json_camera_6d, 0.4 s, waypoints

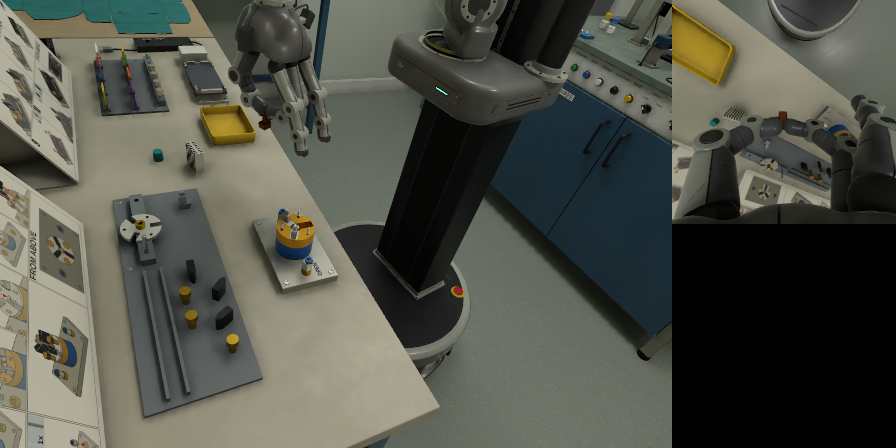R -114 -183 725, -15 73 67, 82 47 -33, 1, tips 0 -14 158, 30 96 176, 0 10 160, -30 95 176. Base. Camera 1357, 16 -73 -66
{"arm": {"position": [-0.114, -0.183, 0.725], "rotation": [0.557, -0.493, 0.668, 0.817, 0.472, -0.332], "gripper": 0.001, "thumb": [0.000, -0.014, 0.158], "index": [0.030, 0.096, 0.176], "middle": [0.000, 0.010, 0.160], "ring": [-0.030, 0.095, 0.176]}, "base": [0.000, 0.000, 0.000]}

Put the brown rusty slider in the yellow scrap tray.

{"arm": {"position": [-0.167, -0.234, 0.800], "rotation": [0.313, -0.606, 0.732, 0.937, 0.322, -0.134], "gripper": 0.000, "thumb": [0.000, -0.010, 0.155], "index": [0.030, 0.095, 0.176], "middle": [0.000, 0.003, 0.156], "ring": [-0.030, 0.095, 0.176]}, "base": [0.000, 0.000, 0.000]}
